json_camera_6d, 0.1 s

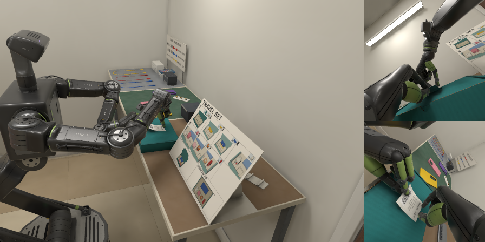R -96 15 1274, 19 83 52, -29 -46 84, 4, tips 15 33 124, 16 60 125, 6 44 74, -10 40 66, -21 39 60. L -171 19 1253, 87 29 40, -40 89 21, 0, tips 15 -40 124, 17 -50 125, 7 -45 63, -10 -43 56, -22 -42 51. Base. Camera 680, 6 -88 -47
{"right": {"position": [-0.096, 0.015, 1.274], "rotation": [-0.937, 0.313, -0.155, -0.292, -0.455, 0.841], "gripper": 0.004, "thumb": [0.015, 0.033, 0.124], "index": [0.016, 0.060, 0.125], "middle": [0.006, 0.044, 0.074], "ring": [-0.010, 0.040, 0.066], "little": [-0.021, 0.039, 0.060]}, "left": {"position": [-0.171, 0.019, 1.253], "rotation": [0.296, 0.345, -0.891, -0.401, 0.891, 0.212], "gripper": 0.000, "thumb": [0.015, -0.040, 0.124], "index": [0.017, -0.050, 0.125], "middle": [0.007, -0.045, 0.063], "ring": [-0.010, -0.043, 0.056], "little": [-0.022, -0.042, 0.051]}, "base": [0.000, 0.000, 0.000]}

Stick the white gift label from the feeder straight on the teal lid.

{"right": {"position": [-0.101, 0.028, 1.277], "rotation": [-0.939, 0.310, -0.151, -0.286, -0.456, 0.843], "gripper": 0.005, "thumb": [0.015, 0.033, 0.125], "index": [0.015, 0.061, 0.125], "middle": [0.006, 0.043, 0.074], "ring": [-0.010, 0.040, 0.065], "little": [-0.022, 0.039, 0.060]}, "left": {"position": [-0.171, 0.019, 1.253], "rotation": [0.296, 0.345, -0.891, -0.400, 0.892, 0.212], "gripper": 0.000, "thumb": [0.018, -0.051, 0.120], "index": [0.018, -0.042, 0.122], "middle": [0.007, -0.044, 0.064], "ring": [-0.011, -0.042, 0.056], "little": [-0.021, -0.041, 0.051]}, "base": [0.000, 0.000, 0.000]}
